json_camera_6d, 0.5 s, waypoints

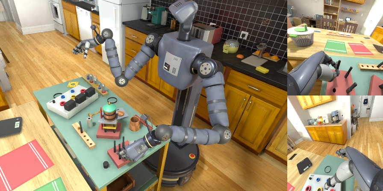R -416 -269 1237, -51 86 -9, -77 -40 50, 96, tips 15 -12 123, 21 106 124, 4 106 125, -13 107 122, -28 104 102. L -105 258 887, -64 33 70, 55 -44 71, 0, tips 16 -38 124, 16 -59 125, 7 -45 62, -10 -43 56, -22 -42 51. Base. Camera 1547, 6 -82 -57
{"right": {"position": [-0.416, -0.269, 1.237], "rotation": [-0.395, -0.323, -0.860, -0.766, -0.402, 0.502], "gripper": 0.096, "thumb": [0.015, -0.012, 0.123], "index": [0.021, 0.106, 0.124], "middle": [0.004, 0.106, 0.125], "ring": [-0.013, 0.107, 0.122], "little": [-0.028, 0.104, 0.102]}, "left": {"position": [-0.105, 0.258, 0.887], "rotation": [-0.541, -0.836, -0.096, 0.551, -0.438, 0.710], "gripper": 0.000, "thumb": [0.016, -0.038, 0.124], "index": [0.016, -0.059, 0.125], "middle": [0.007, -0.045, 0.062], "ring": [-0.010, -0.043, 0.056], "little": [-0.022, -0.042, 0.051]}, "base": [0.000, 0.000, 0.000]}

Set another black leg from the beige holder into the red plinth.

{"right": {"position": [-0.415, -0.269, 1.237], "rotation": [-0.395, -0.323, -0.860, -0.766, -0.402, 0.502], "gripper": 0.096, "thumb": [0.015, -0.012, 0.123], "index": [0.021, 0.106, 0.124], "middle": [0.004, 0.106, 0.125], "ring": [-0.013, 0.107, 0.122], "little": [-0.028, 0.104, 0.102]}, "left": {"position": [-0.105, 0.266, 0.892], "rotation": [-0.537, -0.839, -0.093, 0.550, -0.431, 0.715], "gripper": 0.000, "thumb": [0.017, -0.049, 0.120], "index": [0.018, -0.048, 0.121], "middle": [0.007, -0.045, 0.062], "ring": [-0.010, -0.043, 0.056], "little": [-0.021, -0.042, 0.051]}, "base": [0.000, 0.000, 0.000]}
